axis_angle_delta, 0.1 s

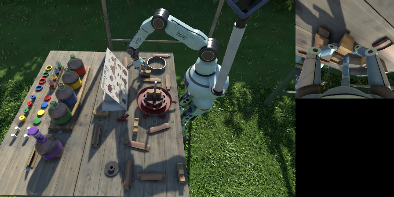R 432 -162 44, -33 0 -94, 1 -100 0, 26, tips 0 -27 146, 13 12 143, -13 12 143. Base. Camera 398 1002 1165, -1 -61 -79, -100 -1 3

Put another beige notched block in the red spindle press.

position: -1.3 0.6 2.2; rotation: -0.65 0.76 0.00 2.1; gripper: 1.0; thumb: 0.0 1.3 -0.5; index: -0.5 -0.8 -0.3; middle: 0.4 -0.8 -0.3
base: 0.0 0.0 0.0
